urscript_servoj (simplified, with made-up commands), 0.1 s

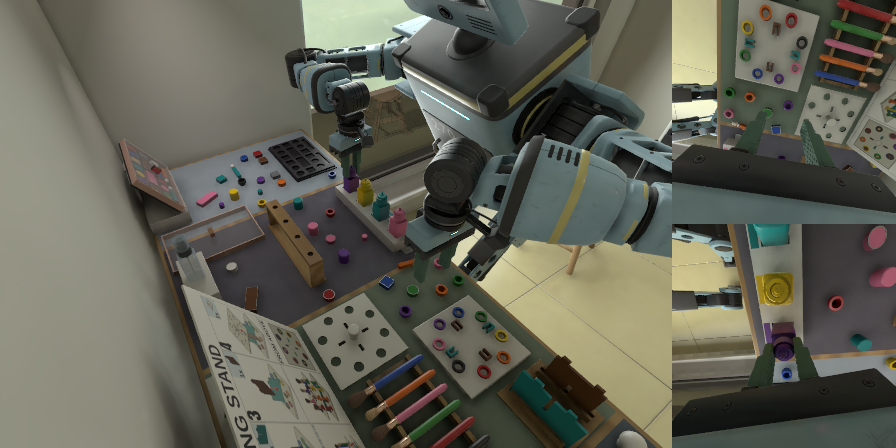R joints 113 39 -84 136 86 -95 -8, 346 -133 95, 0 0 -100, 97 24 0, 26. L joints 151 66 -112 126 -77 88 -27, 410 303 172, 0 0 -100, 100 10 0, 48. Torso joints 344. Base. Camera 728 602 666, -30 -67 -68, -90 43 -3
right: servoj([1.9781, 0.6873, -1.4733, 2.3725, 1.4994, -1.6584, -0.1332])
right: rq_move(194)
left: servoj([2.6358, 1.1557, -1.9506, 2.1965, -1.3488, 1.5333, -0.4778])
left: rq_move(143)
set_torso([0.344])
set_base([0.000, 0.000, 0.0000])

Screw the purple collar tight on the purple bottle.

right: servoj([1.9793, 0.6838, -1.4753, 2.3684, 1.5010, -1.6571, 0.3376])
right: rq_move(217)
left: servoj([2.6348, 1.1562, -1.9511, 2.1960, -1.3494, 1.5328, -0.4787])
set_base([0.000, 0.000, 0.0001])
